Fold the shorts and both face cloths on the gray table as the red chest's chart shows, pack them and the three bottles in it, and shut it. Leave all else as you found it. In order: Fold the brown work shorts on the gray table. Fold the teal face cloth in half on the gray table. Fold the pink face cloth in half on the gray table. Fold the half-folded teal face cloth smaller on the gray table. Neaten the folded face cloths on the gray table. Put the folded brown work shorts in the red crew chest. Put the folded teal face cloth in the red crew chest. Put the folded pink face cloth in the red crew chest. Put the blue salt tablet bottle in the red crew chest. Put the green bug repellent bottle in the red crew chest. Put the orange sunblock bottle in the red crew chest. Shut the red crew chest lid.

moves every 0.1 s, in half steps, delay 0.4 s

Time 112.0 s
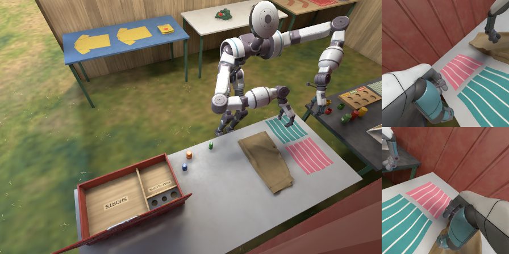C552 R681791497500600500555500416051t522523653i530593655m506594654e552752501 L747791526500600500483500599050t521477653i530406655m506407655e785680644

hold
hold
hold
hold
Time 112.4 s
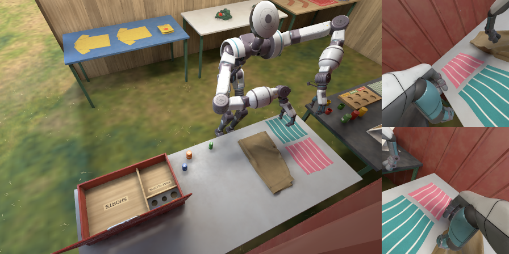C552 R681792497500600500555500416051t522523653i530593655m506594654e552752500 L748792526500600500483500599050t521477653i530406655m506407655e785680644

hold
hold
hold
hold
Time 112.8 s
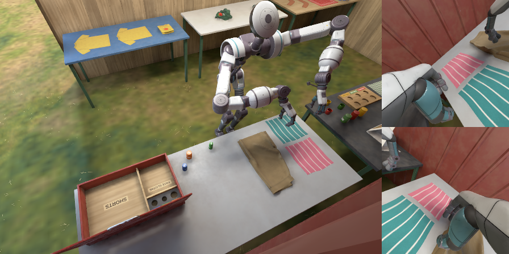C552 R682791498500600500555500416051t522523653i530593655m506594654e552752500 L748791527500600500483500598050t521477653i530406655m506407655e785680644

L503500502
L508498502500498500500
L513496505
L518494508498496499500
L524492511498494499500e502498522
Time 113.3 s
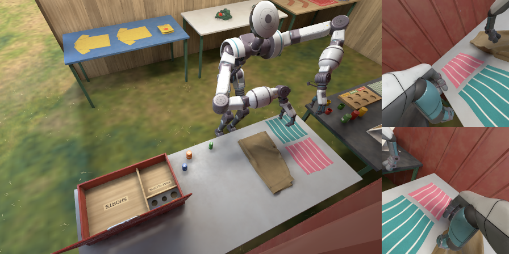C552 R682791497500600500555500416051t522523653i530593655m506594654e552752500 L748791527500600500483500599050t521477653i530406655m506407655e785680644

L527492513498494499500e501498523
L531490515498494499500e498494524
L533492519499492497500
L537488521498490499500
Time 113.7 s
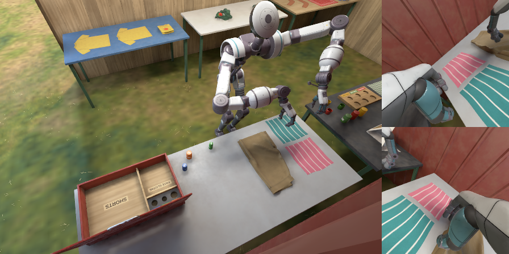C552 R681791497500600500555500416051t522523653i530593655m506594654e552752500 L750791528500600500481500598050t521477653i530406655m506407655e785681646

L540490523498490499500e502502540
L544490525498490499500e501502542
L543488526498490499500e500504544
L543490529497488501500e501510547
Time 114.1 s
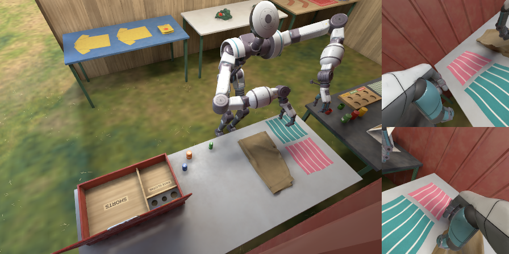C552 R681791497500600500555500416051t522523653i530593655m506594654e552752500 L757789531501600499476502597050t521477653i530406655m506407655e786680654

L544490532497488501500e500512548
L544492532497486501500e501514551
L540496534497486501500e501520551
L540498534496486503500e500522553
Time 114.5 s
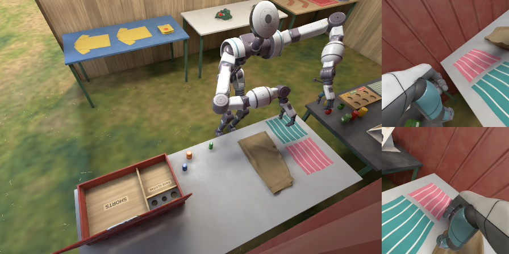C552 R682791497500600500555500416051t522523653i530593655m506594654e552752500 L766786536501600497469503595050t521477653i530406655m506407655e786682664

L537498532498488503500
L534502533497488505500
L530504533497488505500
L525510533497488505500e501540551
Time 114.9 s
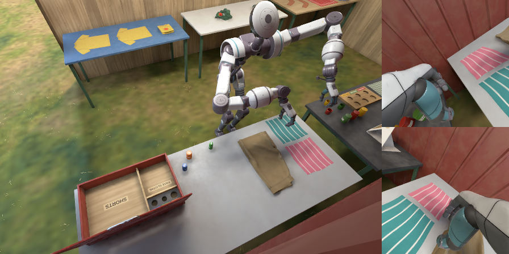C552 R681792497500600500555500416051t522523653i530593655m506594654e552752500 L773785542500600495461505592050t521477653i530406655m506407655e786685672

L521510528496488507500e500540541
L514514524496490507500e500544537
L510516519495492509500e500550537
L503520515495492509500e500552532
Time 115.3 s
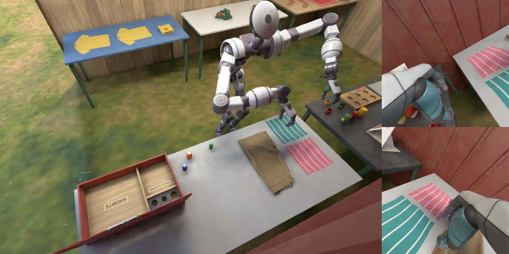C552 R681791497500600500555500416051t522523653i530593655m506594654e552752500 L780785549497600492453506588050t521477653i530406655m506407655e787692683

L499520511497492510500e502560529
L493522508497494510500e502562522
L489522503498496508500e502564517
L484526500498498508500e501566514
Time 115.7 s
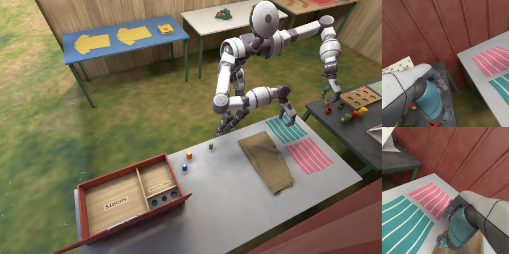C552 R681792497500600500555500416051t522523653i530593655m506594654e552752500 L783788554492599488446506584050t521477653i530406655m506407655e787704693

L478526494499500506500e503566506
L474526492500502504500e504562497
L472526489501504503500e503564495
Re500502500 L469524485502504501500e502562488
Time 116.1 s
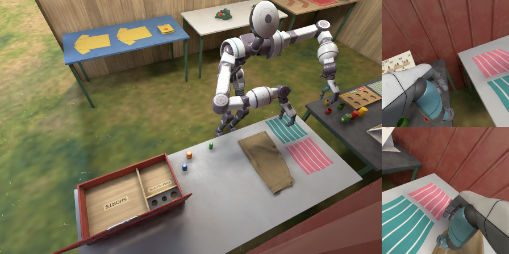C552 R682792497500600500555500416051t522523653i530593655m506594654e552753500 L782792555486598485442504582050t521477653i530406655m506407655e787713697

L466524483502506501500
L462520478503508499500e504560477
L456522475504510500500e504560468
L460516473504510497500e505550464
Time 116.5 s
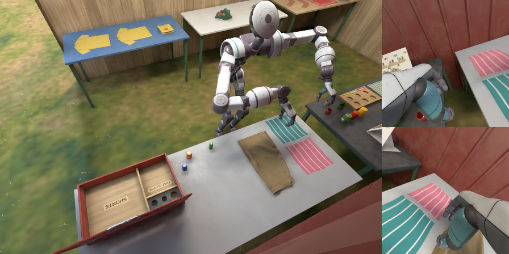C552 R682791497500600500555500416051t522523653i530593655m506594654e552752500 L777797554483597485443503582050t521477653i530406655m506407655e787726697

L458514472504512497500e505546464
L456514473505512496500e505544459
L457506471503512495500e504536456
L455504470503512495500e504532456
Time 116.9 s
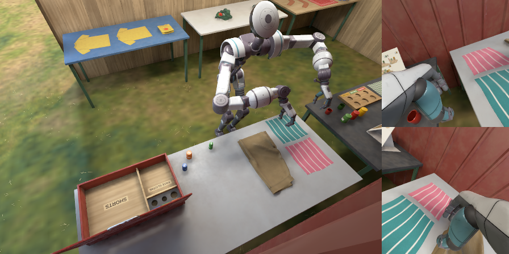C552 R682791497500600500555500416051t522523653i530593655m506594654e552752500 L769802549482598488448501585050t521477653i530406655m506407655e788740690

L457504471503512495500e504528456
L457502471503512495500e503526454
L458500472503512495500e503522454
L460496473501512494500e501518453
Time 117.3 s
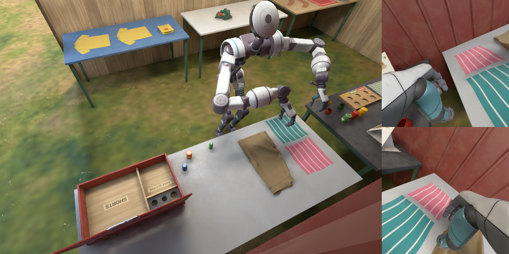C552 R682791497500600500555500416051t522523653i530593655m506594654e553753500 L761804544484598492454500589050t521477653i530406655m506407655e789747684

L462498474501512494500e502516455
L463496477501512494500e501512457
L464494478502512492500e501508457
L468492480502510492500e500506459
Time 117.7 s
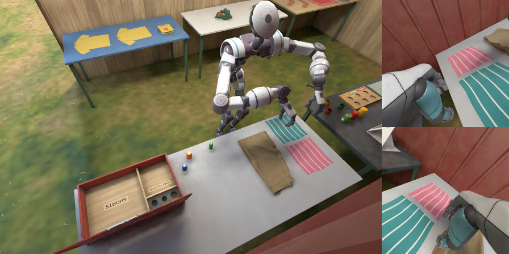C552 R682791497500600500555500416051t522523653i530593655m506594654e552752500 L752805538487599495462500593050t521477653i530406655m506407655e790752675

L470494481503510495500e501504462
L473494483503508495500e503504467
L477494484501508494500e502500469
L479494488500506496500e500500475
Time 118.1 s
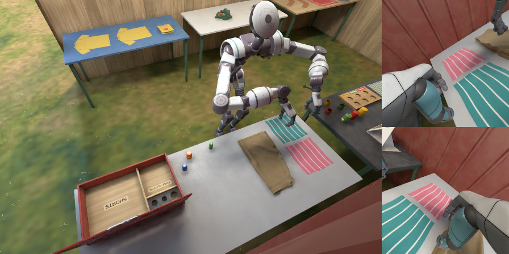C552 R682791497500600500555500416051t522523653i530593655m506594654e553752500 L745804533492600497470500595050t521477653i530406655m506407655e790755666

L483494490500506496500e500500479
L486494492500506496500e499500481
L489496491e500500484
L492498493501504498500
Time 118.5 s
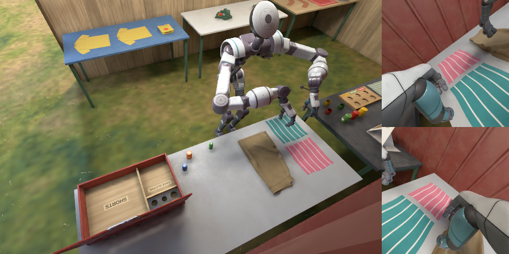C552 R681792497500600500555500416051t522523653i530593655m506594654e552753500 L740803530496600499476500597050t521477653i530406655m506407655e790755658

L495500497
hold
L498498499
hold
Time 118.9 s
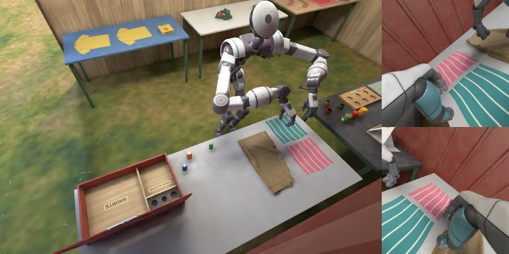C552 R682791497500600500555500416051t522523653i530593655m506594654e552752500 L737801528499600500480500598050t521477653i530406655m506407655e790755654

hold
hold
R503510504 L498508499t500501500m500499500
R502520508t500499500 L496516500
R505532512 L492526498
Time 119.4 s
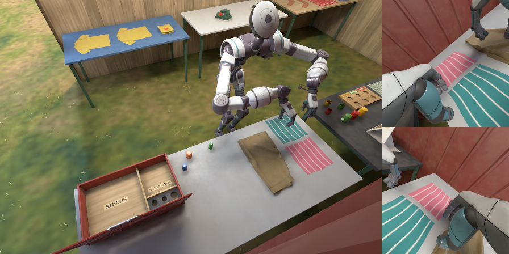C552 R682791497500600500555500416051t522523653i530593655m506594654e552753500 L736801528500600500481500598050t521477653i530406655m506407655e790755653

R507538513i500501500 L492530498t500501500i500499500m500499500
R508548518 L490538497
R508552518m500501500e506524506 L490542497
R508558518500498500500e506524506 L489546499t500501500
R508560518t500499500i500501500e505528507 L492548498m500499500
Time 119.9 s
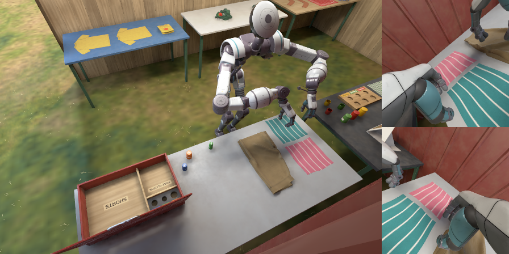C552 R682796499500600500555500416052t522522653i530593655m506594654e553756501 L735805527499600500481500598051t521477653i530406655m506406655e789758653

R508564518e506534510 L492550498
R507564516e507534513 L494550499t500501500
R506566515e505534512 L494550499499500497500i500499500
R504564514t500499500m500501500e503534511 L496550500
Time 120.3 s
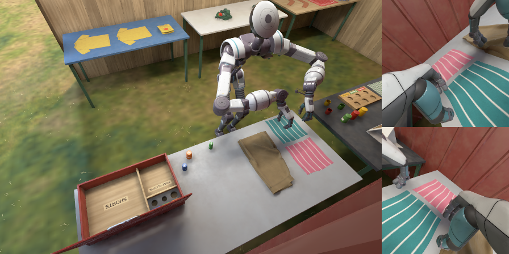C552 R684807503500600500555500417053t522522653i530594655m506595655e555762502 L733814527500600500481500598052t521478653i530406655m506406655e788762652

R503562511e503532511 L496548500t500501500
R503558506e502528513 L498544499
R504552505 L498540499
R503546504 L500536500
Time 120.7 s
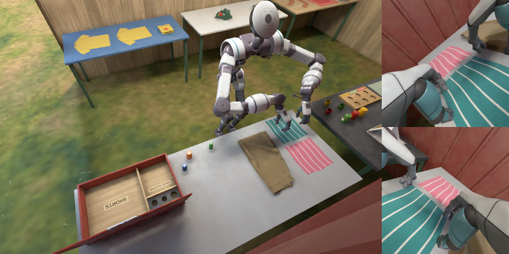C552 R685818505500600500555500417054t521521653i530595655m506595655e556767504 L732823526500600500481500598053t521479653i530405655m506405655e787765652

R500538504500498500500 L500528500
R500528500 L500522500
R498516499 L500512500
hold
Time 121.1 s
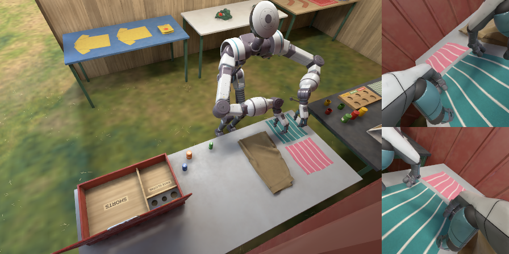C552 R686830507500600500555500417055t521520653i530595655m506596655e556773507 L731832526501600500481500598054t521479653i530405655m506405655e785769652

hold
Lm500499500
hold
R500502500 L500502500
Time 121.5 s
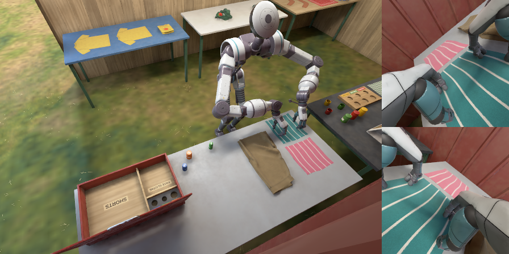C552 R686837507500600500556500417055t521520653i530595655m506596655e556776508 L731837526501600500481500598054t521480653i530405655m506405655e785771652

R500504500 L500504500
R500506500 L498506499
R500508500 L500508500
Ri500501500
hold
R500506500m499500500 L500506500i500499500
Ri499501500 Li500499500
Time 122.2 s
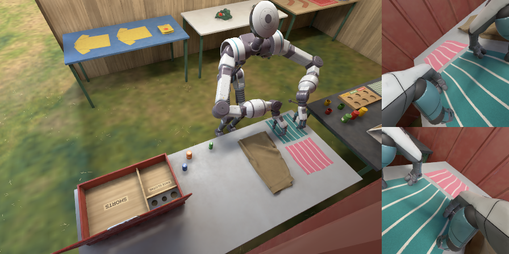C552 R686837507500600500556500417055t521520653i530595655m506596655e556776508 L731837526501600499481501598055t521480653i530405655m506404655e785771652

Li500499499
L500508500
Lt501500500
hold
Rm501500500 Li500500501
Ri501500500
Rt500501500i501499500m500498500 Lt501498500m500502500
Rt500503500i500498500m500499500 Lt500497500i500501500m500501500
Rt501508499i500495499m500497499 L500506500t501491499i500505499m500503499
Rt501513498i500492499m500496499 Lt501486498i500508499m500504499
Rt501514498i500492499m500495499 Lt501485498i500510499m500505499
R501506498t501513498i500492499m500495500 L500506500t501488498i500509499m500505500
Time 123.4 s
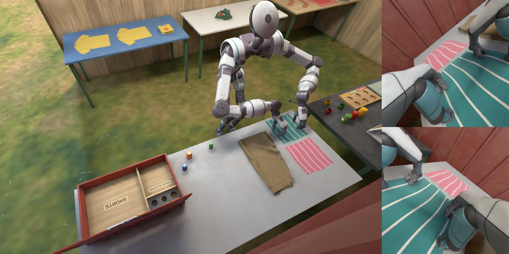C552 R686837507500600500556500417054t521521653i530595655m506595654e556776508 L731837526501600499481501598054t521479653i530404655m506405654e785771652

Rt500506499m500496500 Lt500495499i500506499m500504500
R500506500t500501500i500498500 L499506502t500500501i500502500m500503500
Rt499497502i500500501 Lt499503501
Rt499496502i500501501m500499501 L502508501t499504501m500501501
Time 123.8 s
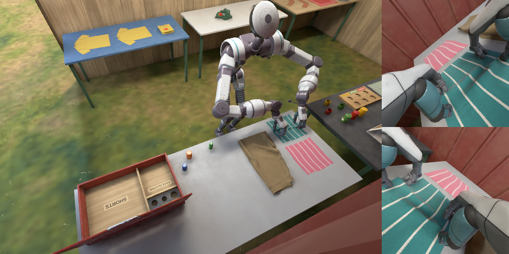C552 R686837507500600500556500417033t522535651i530586653m506590653e556776508 L731837526501600499481501598032t522464651i530413654m506410653e785771652

R500508500t499495502 L502508501m500501501
Rt500496501m500498501 Lt499504501i500499501
R499508502
Rt500495501i500501500m500500501 Lt500504501i500498501m500499500
Rt500492501i500503500m500503500 Lt500506501i500496500m500497500
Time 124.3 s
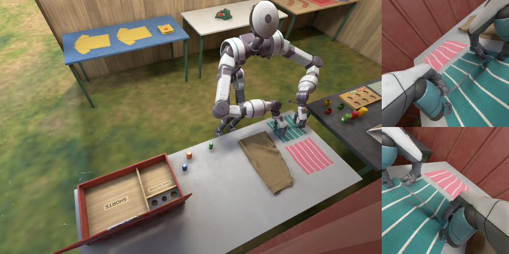C552 R686837507500600500556500417029t522536652i530584654m506587654e556776508 L731837526501600499481501598030t522465652i530415654m506414654e784771652

R498508499t500491501i500505500m500504500 L500508500t500508501i500495501m500496501
Rt500491501i500504501m500504500 Lt500508501i500495501
R498506499t500491501m500503501 Lt500508501i500496501
R500506500t500492501m500503501 L502508501i500496500m500498500
Rt500494501i500501500 Lt500505500i500496500m500498500
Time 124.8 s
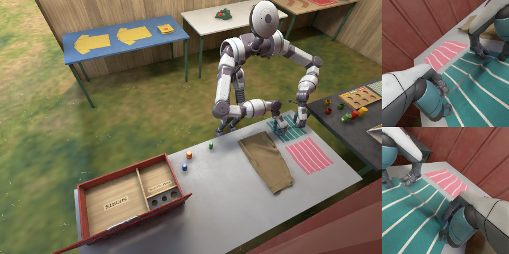C552 R686837508500600500556500417033t522534652i530586654m506587654e556776508 L731837526501600499481501598033t522467652i530414654m506413654e785771652

Rt500499500i500499500m500499500 L500506500t500502500i500498500m500499500
Rt500504500i500497500 Lt500497500i500502500m500501500
Rt500509499i500494499m500497499 L500508500t501490499i500506499m500503499
Rt501514498i500492498m500496499 Lt501484498i500509499m500505499
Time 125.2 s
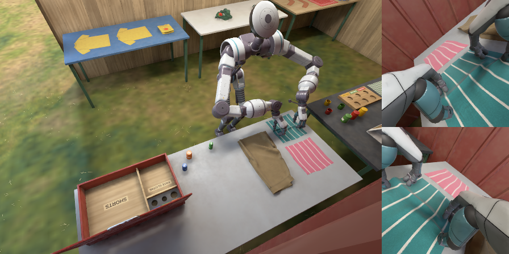C552 R686837508500600500556500417043t521526653i530589655m506590655e556776508 L731837526501600499481501598042t521473653i530411655m506411655e785771652

Rt501515497i500492498m500495499 Lt501482497i500510498m500506499
Rt501512497i500493498m500496499 L500506500t501486497i500508498m500505499
Rt501509498i500494499m500496499 Lt501491498i500507499m500505500
R500506500i500495500m500496500 Lt500497499i500504500
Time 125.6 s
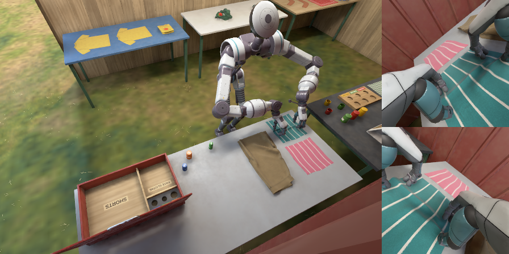C552 R686837508500600500556500417037t521530653i530585654m506588654e556776508 L731837526501600500481500598037t522470653i530414654m506412654e785771652

Rt500502500i500497500 L500506500t500501501i500501501
Rt500499501i500499501 Lt498515504i500491503m500496502
R500500500t499497502i500501501 L500500500500500500500i500489503m500494502
Lt499513503i500488503m500494502
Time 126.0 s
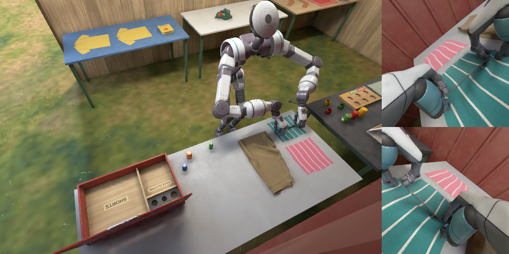C552 R686837507500600500556500417015t523544650i530577652m506583653e556776508 L731837526501600500481501598012t523454650i530423652m506419653e784772652

R501502498t500500501i500499500m500498501 Lt500508501i500492501
Rt500501500i500498500 Lm500501500
Rt500502500m500498500 L500506500t500504500
Ri500498500m500498500 Li500499500
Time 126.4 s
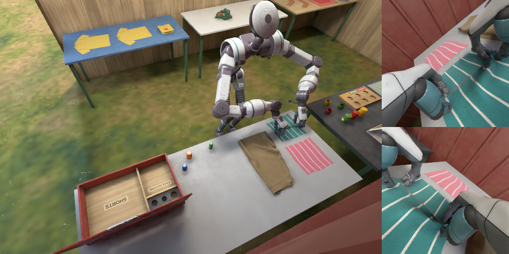C552 R686837508500600500556500417015t522543651i530576653m506580653e556777508 L731837526501600499481501598029t521465653i530417655m506416655e784772652

Rt500499500i500499500m500499500 Lt500502500
Rt499497501i500501501 Li500501500
hold
Rt500501500i500499500m500499500 Lt500500501i500502500
R500506500t500505499i500496499m500498500
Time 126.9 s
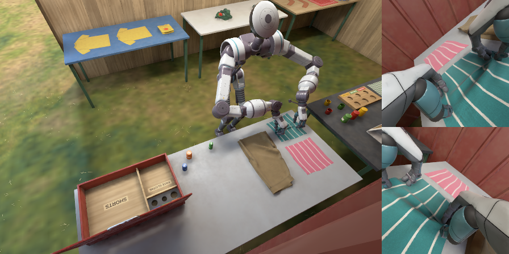C552 R686837507500600500556500417013t522543652i530574654m506577654e556776508 L731837526501600499481501598036t521470653i530413655m506416655e784771652

Ri500497499 L500508500t500499500i500503499
Rt500503499 L500508500
Rt500499500
R501506498t500497501i500501501 Lt501499500
Rt500496502i500502501
Ri500503501m500501501
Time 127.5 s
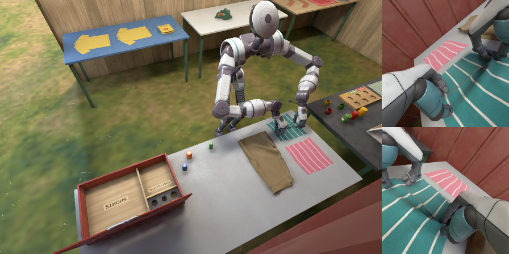C552 R686837507500600500556500417007t522547651i530572653m506575653e556777508 L731837526501600500481501598033t521469654i530415655m506416655e784771652

Lt501498500
R500508500 Lm500500499
hold
Rt500496501
R500506500 L501506498t501498500
Lm500500501
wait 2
R498508499
hold
R500506500
R500506500 L500508500
hold
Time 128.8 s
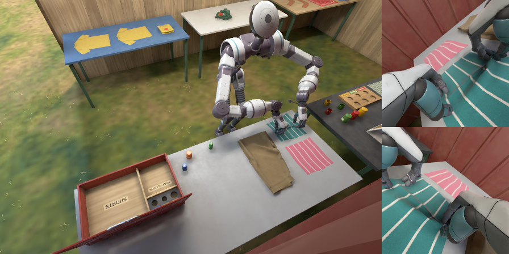C552 R686837507500600500556500417009t522545652i530574654m506575654e556777508 L731837526501600500481500598031t521468653i530416654m506416655e784772652

hold
R500508500 L501506498m500500499
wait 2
L500508500
R498506499 Lm500500501
hold
L501506498
R500508500t499497501
Lt501500500
R500506500
L500508500
Lm500499500
R500508500
L500506500
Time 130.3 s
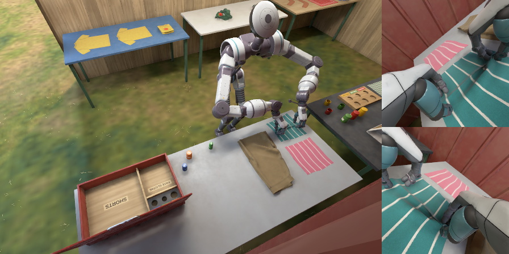C552 R686837507500600500556500417010t522544652i530574654m506576654e556777508 L731837526501600500481500598031t521468653i530416654m506416655e784772652

hold
Lt500501500
R498506499 L501508498
hold
hold
R500508500 L500506500
hold
hold
R498506499 L500508500
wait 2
R500508500
hold
L500506500
hold
Lm499500499
R500506500t500497501m500499501 L500508500
Ri500501501 Lt501501501
Rt500496501 Lm501500501
R498508499m499500500
Rt500496501 L502508501
Ri500501500
Rm500501500 L500506500
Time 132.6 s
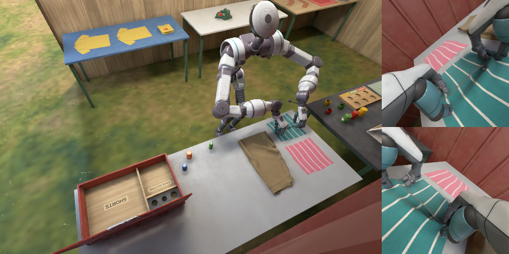C552 R686837507500600500556500417011t521543653i530574655m506574655e556777509 L731837526501600500481500598031t521468653i530416654m506416654e784772652

R500508500t500496501
L500508500
Rt500495501
R499506502
Lt501502500
L500506500
R498508499
L500508500
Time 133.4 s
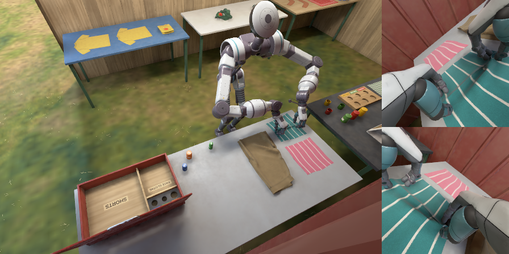C552 R686837507500600500556500417013t521542653i530575655m506575654e556777509 L731837526501600500481500598031t522467654i530416654m506416655e784772652

Lt500502500
R500506500
L500506500
R500508500
L500508500
hold
Lm499500499
hold
Lm499500500
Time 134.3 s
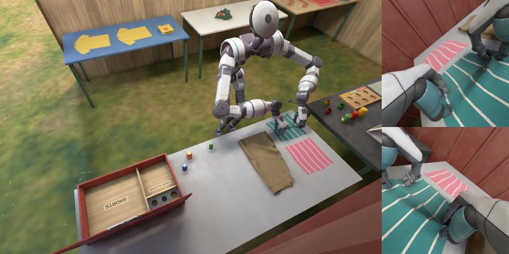C552 R686837507500600500556500417015t521540653i530575655m506575654e556777509 L731837526501600499481501598032t521468653i530416654m506416655e784772652

Lt500501501m500500501
R500506500t500498501
hold
Rt500498500
R497508501 L500506500
hold
L500508500t500501500
R500506500t500499501
hold
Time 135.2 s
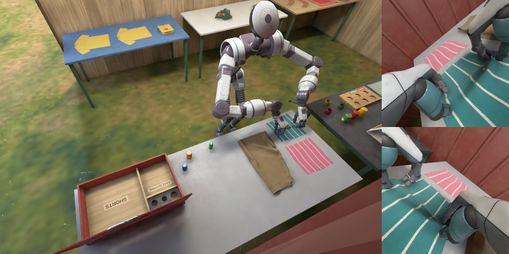C552 R686837507500600500556500417014t521540653i530575655m506575655e556777509 L731837526501600500481500598031t521468654i530416654m505416655e784772652

R500508500i500499500
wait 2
R500506500
Ri500501500
hold
R498508499 Lm501499500
hold
Lt501501500m501499499
R500506500t500498500
hold
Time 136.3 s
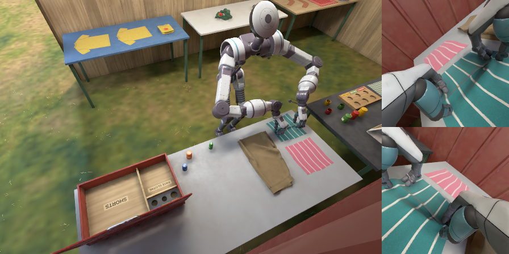C552 R686837507500600500556500417014t522541654i530575655m506575654e556777509 L731837526501600500481501598032t521468653i530416654m506416654e784772652

R500508500 Lm499500500
hold
Rt500499500 Lt501500500
hold
Rt500499500i500499500
Rt500505499i500496499m500498499
Rt501511497i500492497m500496498
Rt502516495i500490496m501495498
Rt501512497i500493498 Li500500501
Rt501507498i500496499 L502508501
R500506500 Lt501500501
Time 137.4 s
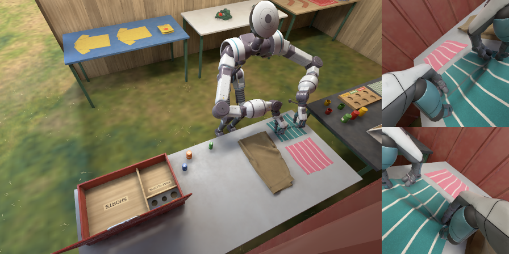C552 R686837507500600500556500417011t521542653i530573654m506574654e556777509 L731837526501600500481500598032t521468653i530416654m506415654e784772652

Rt500505498
Rt500503499i500497499m500499500 L500508500
Rt500501500i500498500
Ri500499500m499500501 L500508500i500499500
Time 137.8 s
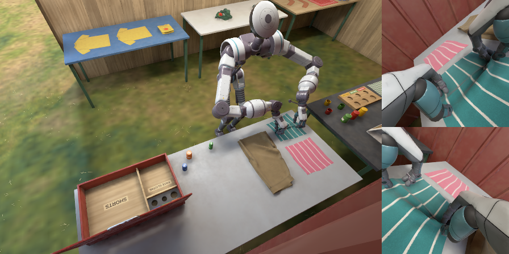C552 R686837507500600500556500417000t522549651i530569653m506571653e556777509 L731837526501600499481501598032t521468653i530417655m506415654e784772652

Rt500500501
Rt500499500i499500500
Rt500498501 Lt500501500
Rt500497501i500500501
Ri500501501
R498508499t500497501 L500506500
